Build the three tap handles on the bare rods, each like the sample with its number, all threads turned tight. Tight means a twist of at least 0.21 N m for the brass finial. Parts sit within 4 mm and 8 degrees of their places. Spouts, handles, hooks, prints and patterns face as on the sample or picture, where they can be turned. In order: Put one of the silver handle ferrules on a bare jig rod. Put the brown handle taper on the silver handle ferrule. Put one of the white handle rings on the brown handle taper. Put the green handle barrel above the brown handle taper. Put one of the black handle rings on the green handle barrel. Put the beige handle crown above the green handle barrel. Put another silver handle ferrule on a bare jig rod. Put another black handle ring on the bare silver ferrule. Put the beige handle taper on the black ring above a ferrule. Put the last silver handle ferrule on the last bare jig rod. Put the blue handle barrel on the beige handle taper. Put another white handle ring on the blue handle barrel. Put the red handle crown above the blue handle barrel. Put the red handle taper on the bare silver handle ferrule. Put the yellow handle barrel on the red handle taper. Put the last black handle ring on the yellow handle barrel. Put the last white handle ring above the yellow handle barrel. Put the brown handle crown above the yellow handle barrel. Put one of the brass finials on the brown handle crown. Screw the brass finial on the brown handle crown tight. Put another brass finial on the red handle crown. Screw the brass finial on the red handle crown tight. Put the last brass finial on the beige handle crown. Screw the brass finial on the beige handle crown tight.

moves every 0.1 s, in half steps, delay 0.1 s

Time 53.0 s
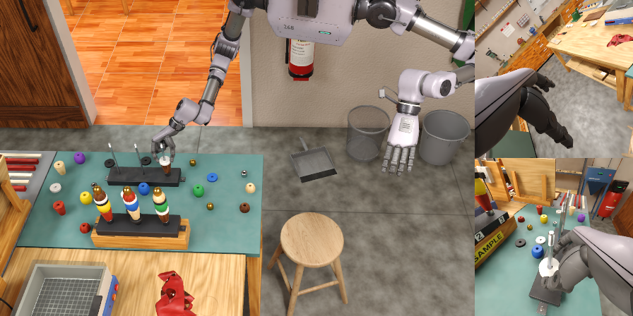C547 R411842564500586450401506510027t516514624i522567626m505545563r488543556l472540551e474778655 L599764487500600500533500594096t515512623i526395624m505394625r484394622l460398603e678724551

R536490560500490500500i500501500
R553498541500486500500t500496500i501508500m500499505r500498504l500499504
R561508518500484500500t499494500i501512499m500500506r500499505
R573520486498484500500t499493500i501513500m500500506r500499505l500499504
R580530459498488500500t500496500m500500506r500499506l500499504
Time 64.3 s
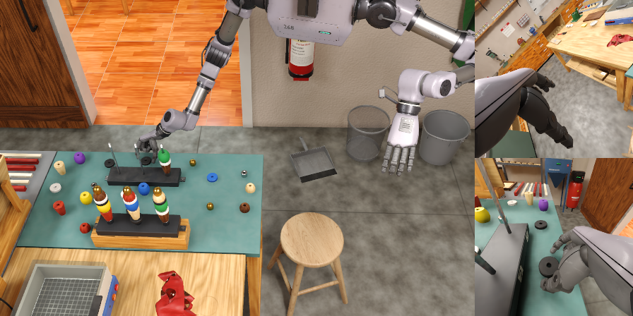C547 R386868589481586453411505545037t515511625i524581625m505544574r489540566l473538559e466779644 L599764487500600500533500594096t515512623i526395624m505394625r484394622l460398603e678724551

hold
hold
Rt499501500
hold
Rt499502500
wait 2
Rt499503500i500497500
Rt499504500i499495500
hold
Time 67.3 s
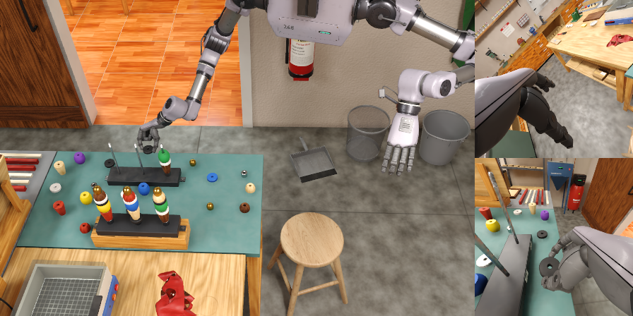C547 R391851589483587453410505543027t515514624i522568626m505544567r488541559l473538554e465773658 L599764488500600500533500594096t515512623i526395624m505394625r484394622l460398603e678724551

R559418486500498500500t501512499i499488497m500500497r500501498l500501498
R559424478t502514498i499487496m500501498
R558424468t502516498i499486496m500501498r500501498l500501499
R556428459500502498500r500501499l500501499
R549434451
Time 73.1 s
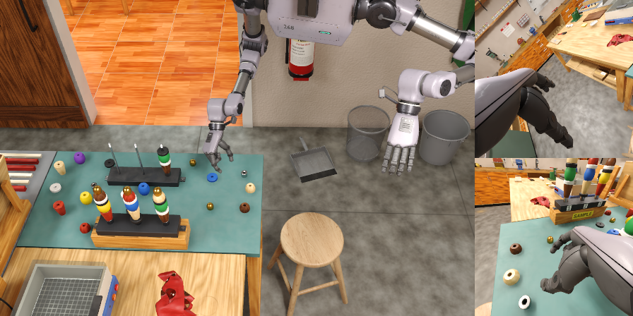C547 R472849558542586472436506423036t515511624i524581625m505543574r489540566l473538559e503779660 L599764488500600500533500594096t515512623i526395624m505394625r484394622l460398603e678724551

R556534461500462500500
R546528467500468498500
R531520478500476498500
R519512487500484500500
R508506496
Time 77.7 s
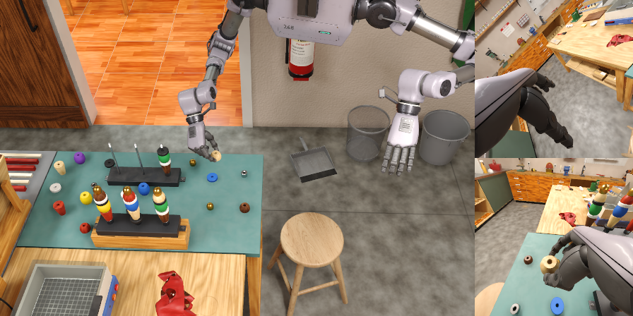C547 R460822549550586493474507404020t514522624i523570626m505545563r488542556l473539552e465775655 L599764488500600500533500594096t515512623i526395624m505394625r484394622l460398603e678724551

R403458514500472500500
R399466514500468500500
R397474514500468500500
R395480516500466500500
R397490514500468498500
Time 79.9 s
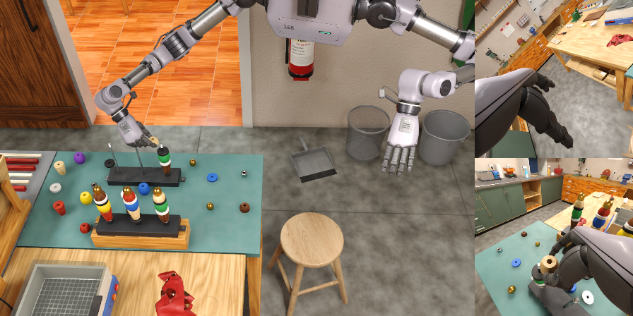C547 R405814559546586522532507406021t516522624i523570626m505545563r488543556l472541551e429755624 L599764488500600500533500594096t515512623i526395624m505394625r484394622l460398603e678724551

R528502506
R518502505
R508504502
R504508502
R500510500
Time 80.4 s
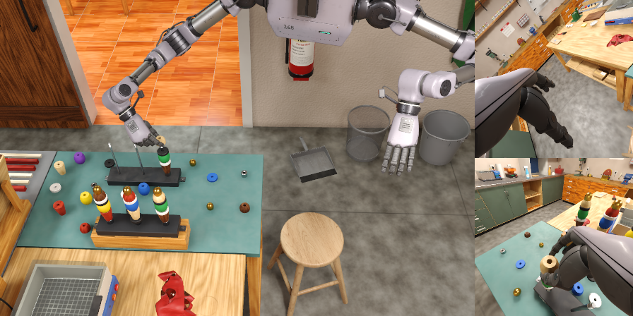C547 R411815561546586522532507406021t516522624i523570626m505545563r488543556l472541551e430755632 L599764488500600500533500594096t515512623i526395624m505394625r484394622l460398603e678724551

R500514500t501514497
R500520498
R500528500
R500530500500500502500
R500532500
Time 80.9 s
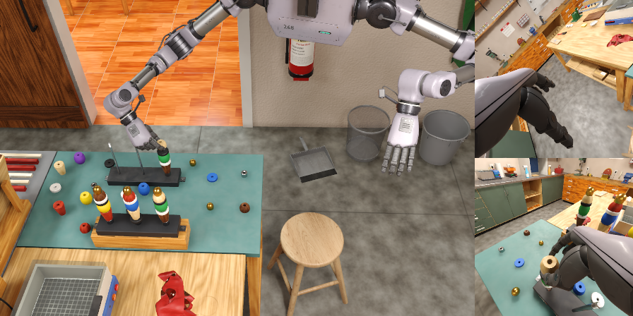C547 R411821561546586522532507406021t514522624i523570626m505545563r488543556l472541551e432757629 L599764488500600500533500594096t515512623i526395624m505394625r484394622l460398603e678724551

R500524500
R500516500
hold
hold
hold
R478494493t501507499i499493498
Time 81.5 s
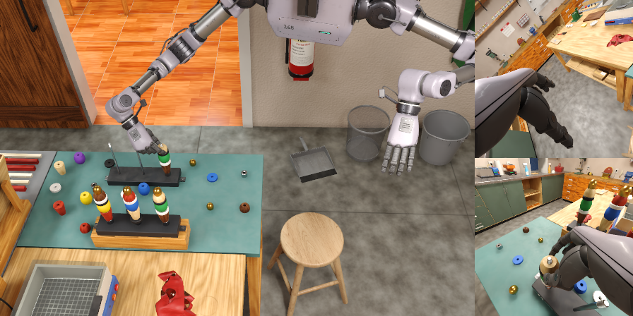C547 R411825561545586522532507406021t514522624i523570626m505545563r488543556l472541551e434760626 L599764488500600500533500594096t515512623i526395624m505394625r484394622l460398603e678724551

R459486486t500499500i500499500
R456476475500506500500i500501500
R476474465500512500500t499495501i500506501m500500502r500499502l500499501
R499472452500518500500t500493500i501508500m500499506r500499505l500499504
R517468443500524500500t500492500i501509500r500499505l500499504
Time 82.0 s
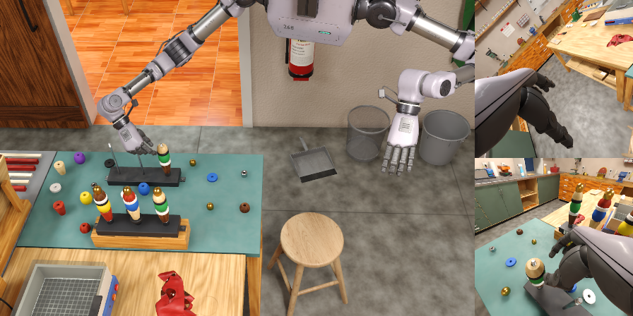C547 R403821556547586520528507404021t515521624i523570626m505545563r488543556l472540551e432757618 L599764488500600500533500594096t515512623i526395624m505394625r484394622l460398603e678724551

R541478447500522500500m500500506r500499505l500499505
R562494456500516500500m500500506r500499505l500499504
R582512467500510500500i500501500r500499504l500499504
R595526476r500499503l500499503
R601536488r500499502
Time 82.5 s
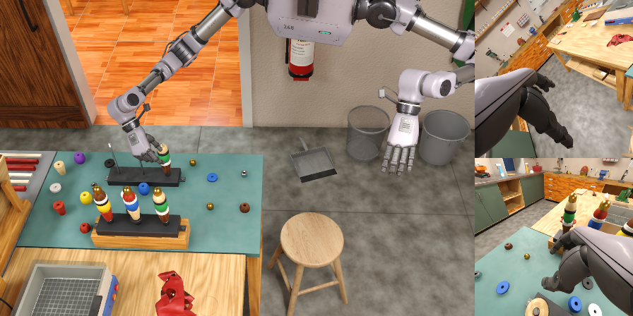C547 R416818543549586513512508401033t515514624i523579626m505544573r489541564l473538558e436763624 L599764487500600500533500594096t515512623i526395624m505394625r484394622l460398603e678724551

R600540494500498500500m500500501
R595544506500502500500
R595548516498508500500
R592552531500516500500
R586554537500522498500
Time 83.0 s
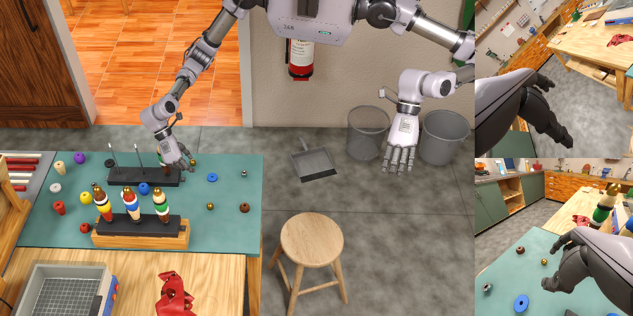C547 R443829543549587511509508401033t515513624i523579626m505544574r489540566l473538560e452774633 L599764488500600500533500594096t515512623i526395624m505394625r484394622l460398603e678724551

R579556545500528500500
R571554552500532500500
R565552556500536500500
R561552556500536500500
R557550555500536500500
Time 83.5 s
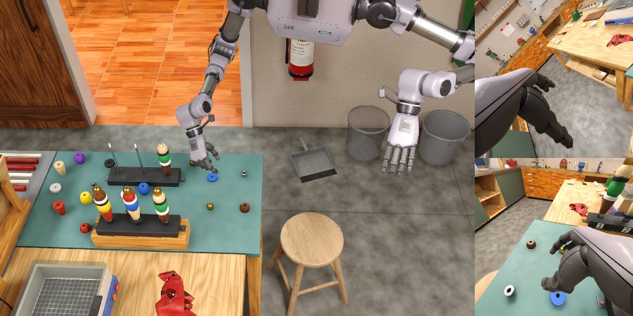C547 R464843555550586497481508402033t515513624i523579626m505544574r489540566l473538560e474779653 L599764488500600500533500594096t515512623i526395624m505394625r484394622l460398603e678724551

R555548553500534500500
R549542549500530500500
R540534540500526500500
R528524526500518500500
R519516515500510500500
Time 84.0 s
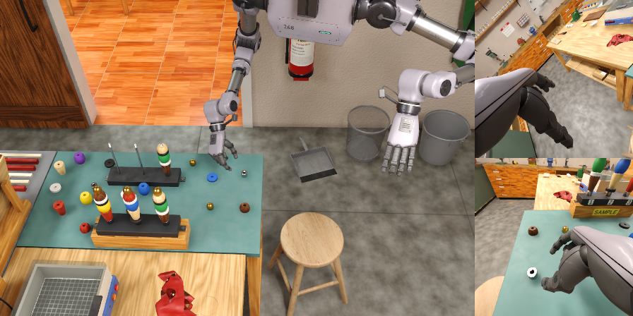C547 R477855568547586483453508412033t515513624i523579626m505544574r489540566l473538560e498777664 L599764488500600500533500594096t515512623i526395624m505394625r484394622l460398603e678724551

R506508508
R502502502500502500500
hold
R500500500
hold
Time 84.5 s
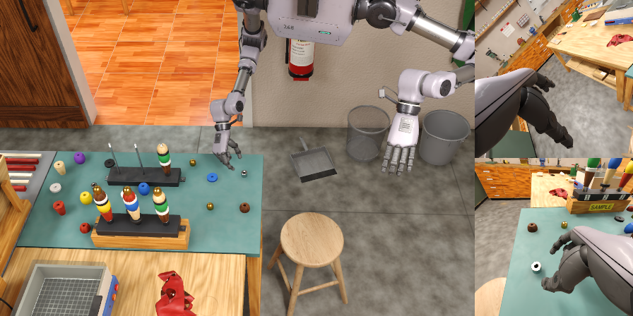C547 R480857570546586480449508414033t515513624i523579626m505544574r489540566l473538560e502777665 L599764488500600500533500594096t515512623i526395624m505394625r484394622l460398603e678724551

hold
hold
R513516489t501503500i500497500
R529532480t501505500i500495500
R535538476
R527540482t500504500i500495500
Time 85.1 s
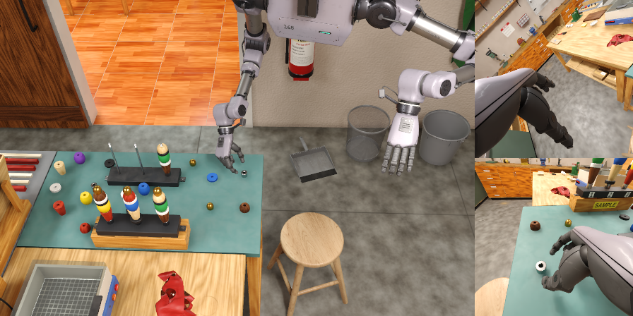C547 R484862567547586480449508414028t515516624i523576626m505544574r489540566l473538560e505778662 L599764487500600500533500594096t515512623i526395624m505394625r484394622l460398603e678724551

R515534489500500502500t500503500
R508524496t500501500
R502512498t500507500i499493499m500500498r500500498l500500498
R500504500t500501500i500500501m500499500r500499500l500499500
Rt500503500i500497500m500499500r500500499
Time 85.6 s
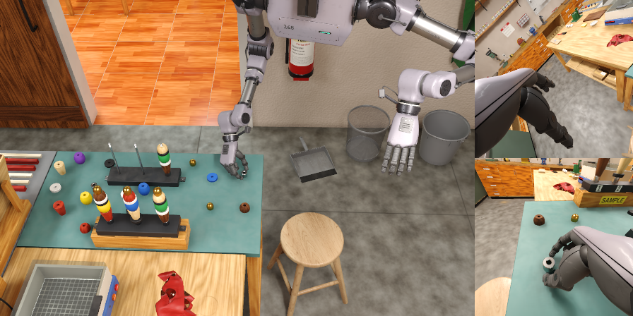C547 R487868565546587480449507414020t515522624i522569625m505544573r489540565l473538559e509781656 L599764488500600500533500594096t515512623i526395624m505394625r484394622l460398603e678724551

Rt499498500i500504500m500500501r500500501l500500501
Rt500499500
hold
Ri500501500
hold
Rt500501500i500499500
Rt500504500i500496500
hold
Rt500504500i500496500
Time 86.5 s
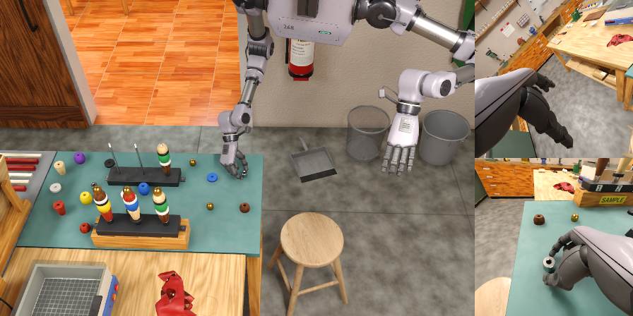C547 R487869565546587480449507414020t515522624i523571625m505544574r489540566l473538560e509781656 L599764488500600500533500594096t515512623i526395624m505394625r484394622l460398603e678724551

Rt500503500i500496500
Rt500503500i500496500
Rt500503500i500496500
Rt500503500i500496500
Rt500504500i500496500
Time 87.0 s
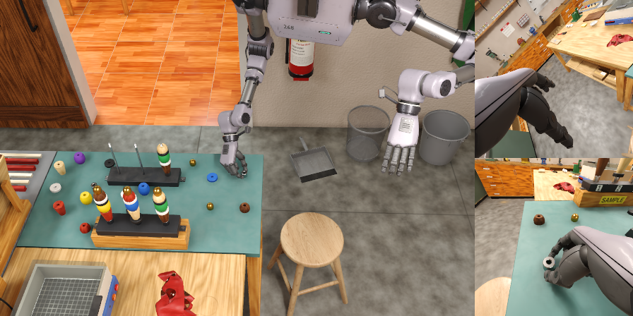C547 R487869565546587480449507414012t515527624i522565625m505544574r489540566l473538560e509781656 L599764488500600500533500594096t515512623i526395624m505394625r484394622l460398603e678724551

Rt500501500i500498500
Rt500507498i499493497m500500498r500500499l500500498
Rt501512497i499488496m500500497r500500497
R500496500t501514496i499487495m500500497l500500497
R500474500i499487496m500500497r500500497
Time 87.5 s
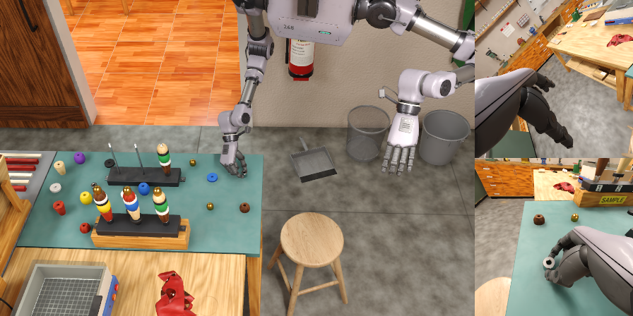C547 R487868565546587480449507414009t514529624i522563625m505544572r489540564l473538558e509781656 L599764488500600500533500594096t515512623i526395624m505394625r484394622l460398603e678724551

R498448498500504500500t503514496m500500497r500500497l500500498
R488426495500516500500i499487496m500500497l500500498
R477418491500530500500m500500497r500500497l500500498
R469422492500536500500
R465432492500536498500m500500497r500501497l500501498
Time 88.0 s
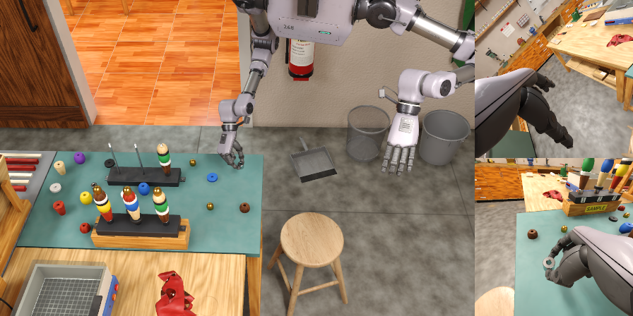C547 R483852564542587474436508423009t514530624i522563625m505544568r489540560l473538555e514777661 L599764488500600500533500594096t515512623i526395624m505394625r484394622l460398603e678724551

R459440492500536500500
R453440493498538500500m500500497r500501498l500501498
R448444495498538500500
R442446497500536500500m500501498r500501499l500501498
R440444496500536500500
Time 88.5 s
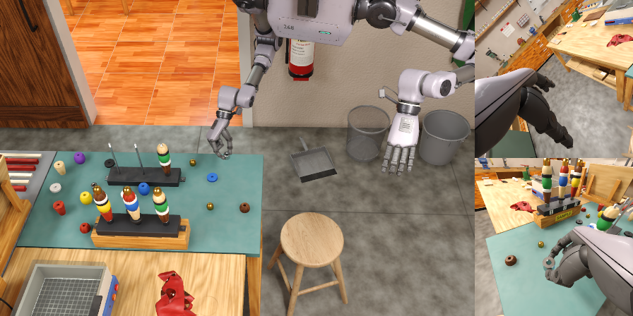C547 R470835562531586460414508450009t514530624i522563625m505544564r488541557l473539552e518776662 L599764488500600500533500594096t515512623i526395624m505394625r484394622l460398603e678724551

R438442496500536500500
R434438496500538500500t504513496r500501499l500501499
R434438496500536500500
R440444496500532500500
R448452495500526500500
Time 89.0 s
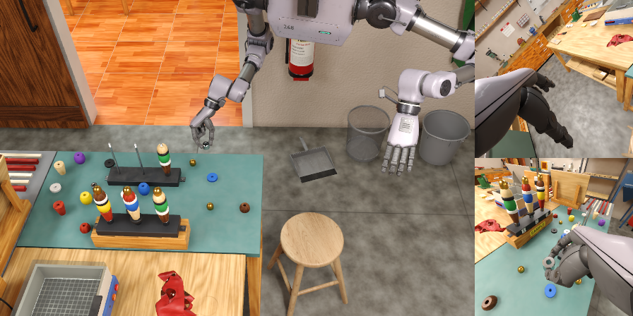C547 R452819561516586452402508481009t515530624i522563625m505545563r488543556l472540551e509778661 L599764488500600500533500594096t515512623i526395624m505394625r484394622l460398603e678724551

R464466496500518500500
R476478499500512502500
R490490501
hold
hold
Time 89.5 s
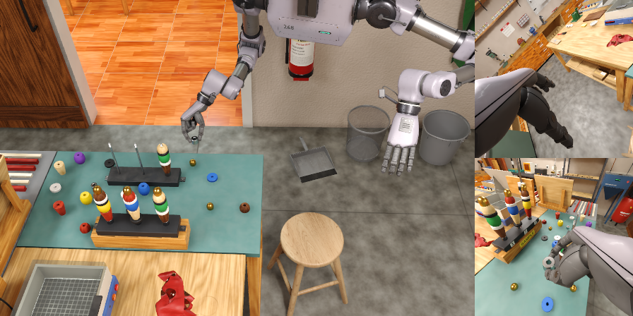C547 R445812560510586450400508494009t515530624i522563625m505545563r488543556l472540551e500780659 L599764488500600500533500594096t515512623i526395624m505394625r484394622l460398603e678724551

hold
B499498501
B497491504
B495481508
B492471513
B489462517
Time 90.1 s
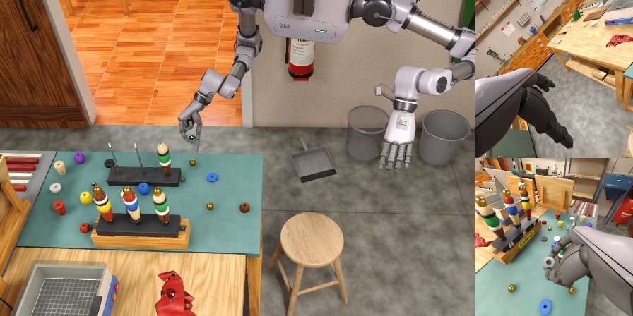C547 R441812562511586450401508492009t515530624i522563625m505545563r488543556l472540551e497780661 L597764491500600500531500595096t515512623i526395624m505394625r484394622l460398603e675724555

B486454520
B485448523
B484441526
B483437528
B482435529
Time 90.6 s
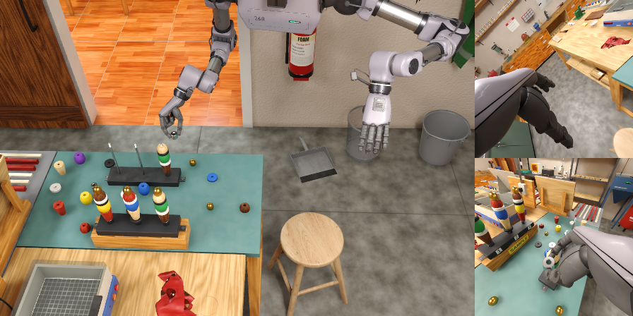C547 R422812568515586452402508484009t515530624i522563625m505545563r488543556l472540551e471780671 L583764512500600500523500597096t515512623i526395624m505394625r484394622l460398603e658724579

B482435529
B482435529
B483438528
B484442526
B485446523
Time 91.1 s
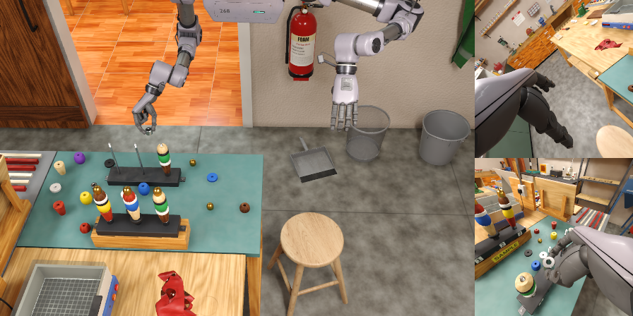C547 R398812574520586453404508473009t515530624i522563625m505545563r488543556l472540551e435780682 L564764535500600500512500599096t515512623i526395624m505394625r484394622l460398603e630724611

B487454520
B488461518
B491472513
B494481509
B497490504
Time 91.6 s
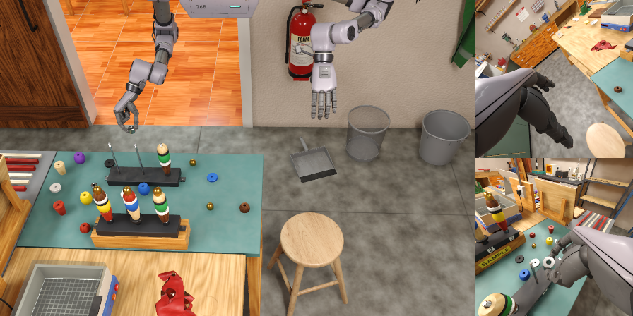C547 R382812577523586455406508467009t515530624i522563625m505545563r488543556l472540551e410780687 L551764549500600500506500600096t515512623i526395624m505394625r484394622l460398603e610724630

hold
hold
hold
hold
hold
hold
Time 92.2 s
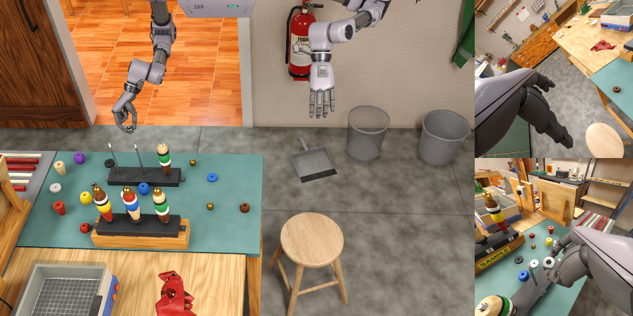C547 R381812577523586455406508466009t515530624i522563625m505545563r488543556l472540551e408780687 L550764550500600500506500600096t515512623i526395624m505394625r484394622l460398603e608724632

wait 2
R505500488
R511502475
R514504467
R514504467
R514506467
R512506469500500498500
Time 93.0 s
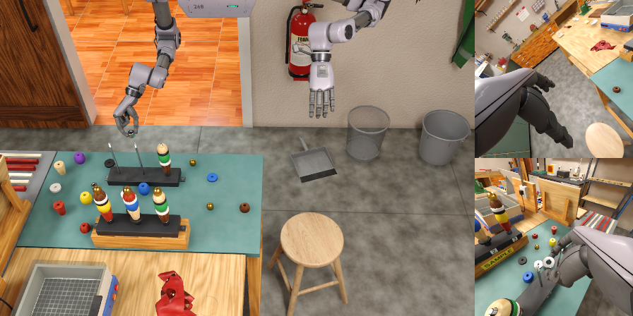C547 R384813570523586455406508466009t515530624i522563625m505545563r488543556l472540551e413783680 L550764550500600500506500600096t515512623i526395624m505394625r484394622l460398603e608724632

R509506479
R505506488
R504508494
R500506498
R500510500
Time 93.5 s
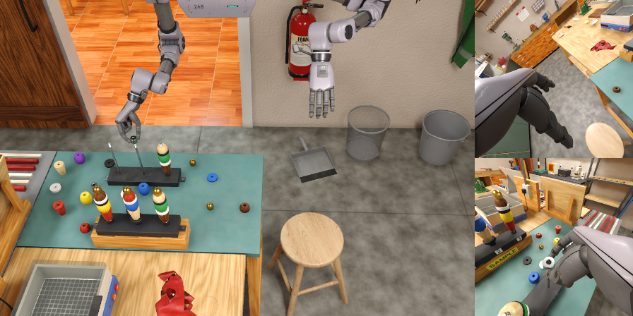C547 R386815565524586455406508466009t515530624i522563625m505545563r488543556l472540551e417785674 L550764550500600500506500600096t515512623i526395624m505394625r484394622l460398603e608724632

R500516500
R500526500t503512497i499486495
R500538500
R500554500
R500564500
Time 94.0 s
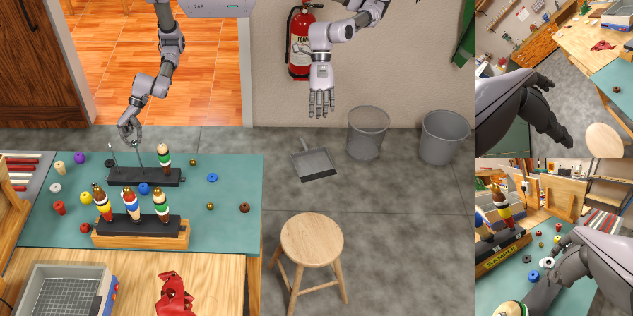C547 R386821565524586455406509466009t515529624i522563625m505545563r488543556l472540551e417785675 L550764550500600500506500600096t515512623i526395624m505394625r484394622l460398603e608724632

R498570502
R500572502
R500572500
R500570500
R498568500
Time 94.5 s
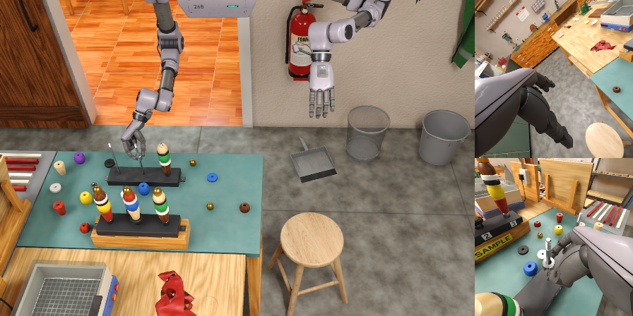C547 R386840565524586455406508466009t515529624i522563625m505545563r488543556l472540551e416785674 L550764550500600500506500600096t515512623i526395624m505394625r484394622l460398603e608724632

R500568500
R500562500
R500552500
R500538502
R500524502
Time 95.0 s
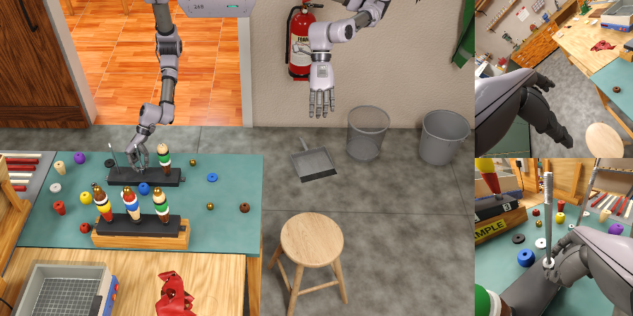C547 R386857565524586455406508466009t515529624i522563625m505545563r488543556l472540551e414786670 L550764550500600500506500600096t515512623i526395624m505394625r484394622l460398603e608724632

R500510500
hold
hold
hold
R491492523t501507499i499493498
R481486549t499500500i500499500
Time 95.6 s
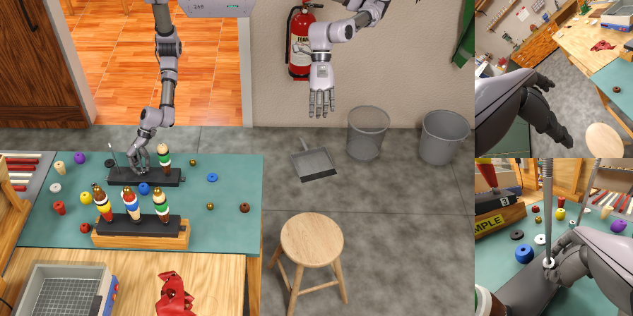C547 R386861565524586455406508466009t515529624i522563625m505545563r488543556l472540551e414786668 L550764550500600500506500600096t515512623i526395624m505394625r484394622l460398603e608724632

R462488572502510502500t499498500i500501500
R446490575500518502500t499493501i501508502m500499503r500499503l500499502
R428494570498522502500t500491501i501510501m500499507r500499505l501498505
R414500565500522502500t500490500i501511500m500498507r500499505l501498506
R405498554500516502500t500489500i501512500m500500506r500499506l500498506
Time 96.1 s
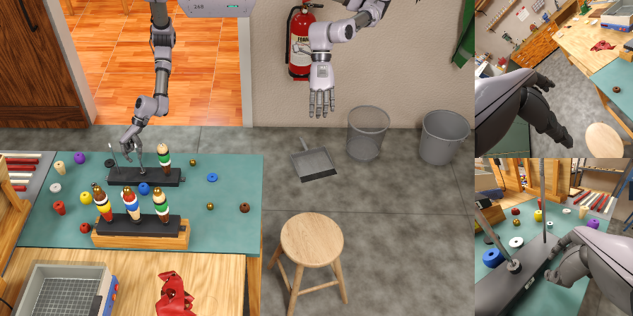C547 R374858582518586453403507477013t515527624i522566626m505544566r488542558l472539552e406782683 L550764550500600500506500600096t515512623i526395624m505394625r484394622l460398603e608724632

R405498546500510502500t500488500i501512500m500500505r500499505l500499504
R412498537500510502500r500499504l500500503
R428500528500514502500
R451502519500512502500r500499501
R471502512500510502500
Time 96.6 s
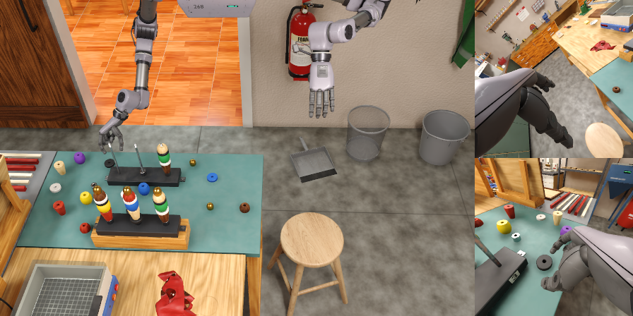C547 R350858593511586451401506489035t515512624i524581626m505543574r489540565l473538559e388775688 L550764550500600500506500600096t515512623i526395624m505394625r484394622l460398603e608724632

R486502505r500500501
R496500500
hold
hold
hold
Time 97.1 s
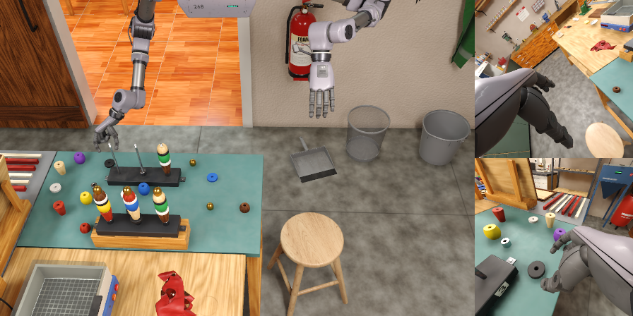C547 R346858595508586450400505494036t515511624i524581626m505543574r489540566l473538559e385774688 L550764550500600500506500600096t515512623i526395624m505394625r484394622l460398603e608724632

R501516484
R502534466
R504542460500502500500
R502544468
R501536480
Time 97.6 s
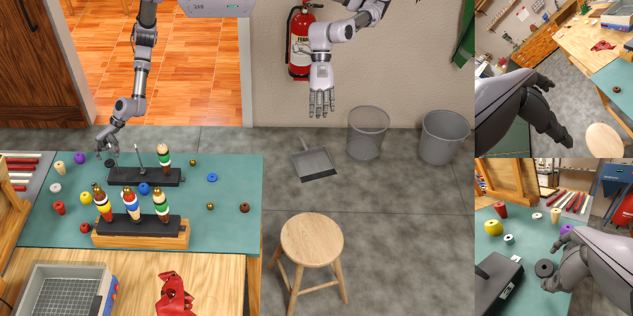C547 R346865589507586450400505494036t515511624i524581626m505543574r489540566l473538559e388779680 L550764550500600500506500600096t515512623i526395624m505394625r484394622l460398603e608724632

R502524492
R500514500
R500504500
hold
Ri500501500
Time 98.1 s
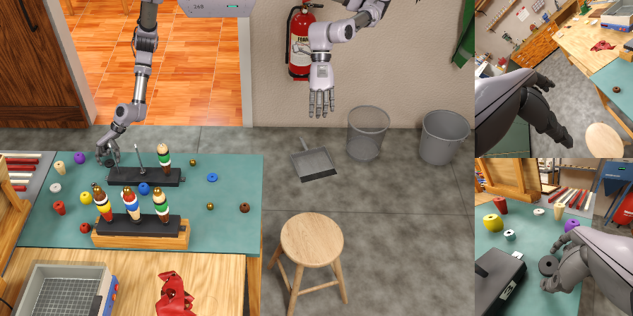C547 R346869587508586450400505494036t516511624i524581626m505543574r489540566l473538559e390781675 L550764550500600500506500600096t515512623i526395624m505394625r484394622l460398603e608724632

hold
Rt498501500
hold
hold
R502504500500500500500t499503500i500497500
Rt499505500i499495500
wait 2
R500504502i500495500
hold
Rt499499500i499495500
Ri499495500
Ri499495500
Ri499494500
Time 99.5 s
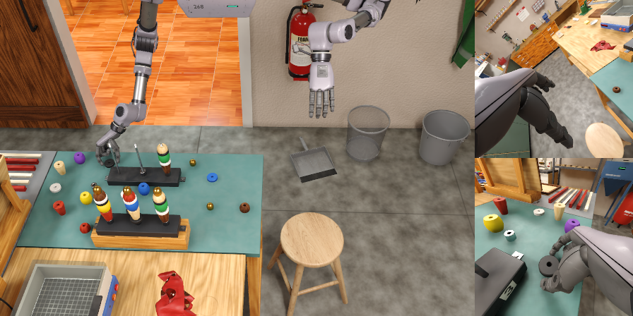C547 R346869587508586450400505494033t516511624i523574626m505543574r489540566l473538559e390781675 L550764550500600500506500600096t515512623i526395624m505394625r484394622l460398603e608724632

Ri499494500
Ri499494500
Ri499493500
Ri499492499
Ri499491499
Ri499492499
Rt500503500i500497499
